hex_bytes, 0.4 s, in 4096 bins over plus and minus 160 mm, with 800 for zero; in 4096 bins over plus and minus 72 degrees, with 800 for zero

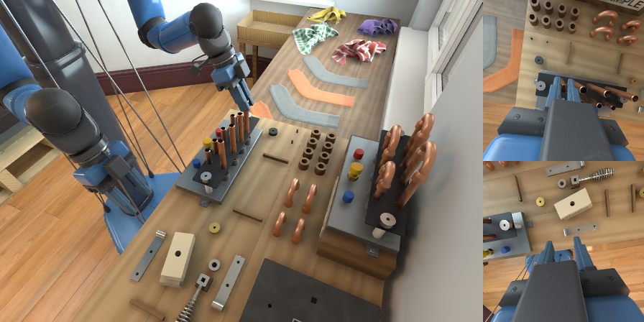R -237 480 320, 34 93 -16, -41 0 -91, 40. L -4 460 605, 38 91 -17, -41 0 -91, 14. Base. Camera 628, -3 75 66, 100 3 0

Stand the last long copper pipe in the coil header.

8008008008008008009307B58048A8800800800FFF800800800
